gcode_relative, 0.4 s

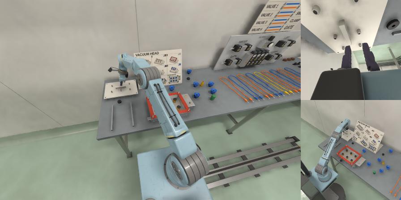R 718 266 99, 0 32 -95, -100 0 0, 26. Base. Camera 17 168 624, 65 -14 -75, -21 -98 0

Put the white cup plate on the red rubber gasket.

G91 G1 X23.1 Y13.6 Z-21.4 A1.5 B0.1 C0.0 S26.1
